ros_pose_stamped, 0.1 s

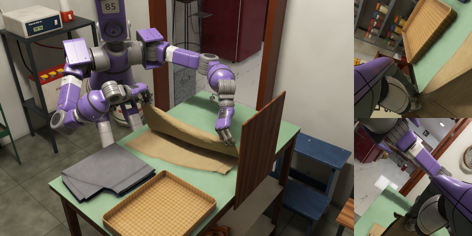R 361 47 991, -13 45 -88, -39 80 46, 0, tips 15 36 125, 21 50 126, 8 51 127, -13 47 121. L 721 276 928, 35 25 -90, -58 81 0, 0, tips 17 -40 125, 22 -55 127, 2 -50 127, -12 -47 122. Base. Camera 1665 -358 1766, -77 33 -54, 41 91 -2
right_pose: {position: {x: 0.3611, y: 0.0471, z: 0.9905}, orientation: {x: 0.209, y: -0.948, z: -0.239, w: 0.017}}
right_gripper: {position: 0.0001}
right_thumb: {thumb_x: 0.0149, thumb_y: 0.0358, thumb_z: 0.1249}
right_index: {index_x: 0.0209, index_y: 0.0502, index_z: 0.1256}
right_middle: {middle_x: 0.0078, middle_y: 0.0515, middle_z: 0.1274}
right_ring: {ring_x: -0.0126, ring_y: 0.0471, ring_z: 0.1214}
left_pose: {position: {x: 0.7209, y: 0.2765, z: 0.9278}, orientation: {x: -0.299, y: 0.928, z: 0.068, w: 0.212}}
left_gripper: {position: 0.0000}
left_thumb: {thumb_x: 0.0166, thumb_y: -0.0402, thumb_z: 0.1250}
left_index: {index_x: 0.0222, index_y: -0.0550, index_z: 0.1266}
left_middle: {middle_x: 0.0025, middle_y: -0.0495, middle_z: 0.1265}
left_ring: {ring_x: -0.0123, ring_y: -0.0473, ring_z: 0.1218}
base: {forward: 0.0000, left: 0.0000, turn_left: 0.000}

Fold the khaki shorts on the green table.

right_pose: {position: {x: 0.3516, y: 0.0666, z: 1.0113}, orientation: {x: 0.200, y: -0.954, z: -0.226, w: 0.003}}
right_gripper: {position: 0.0000}
right_thumb: {thumb_x: 0.0198, thumb_y: 0.0729, thumb_z: 0.1066}
right_index: {index_x: 0.0186, index_y: 0.0267, index_z: 0.1141}
right_middle: {middle_x: 0.0047, middle_y: 0.0371, middle_z: 0.1193}
right_ring: {ring_x: -0.0124, ring_y: 0.0474, ring_z: 0.1220}
left_pose: {position: {x: 0.7171, y: 0.2910, z: 0.9429}, orientation: {x: -0.308, y: 0.924, z: 0.071, w: 0.214}}
left_thumb: {thumb_x: 0.0203, thumb_y: -0.0777, thumb_z: 0.1046}
left_index: {index_x: 0.0188, index_y: -0.0306, index_z: 0.1150}
left_middle: {middle_x: 0.0054, middle_y: -0.0361, middle_z: 0.1186}
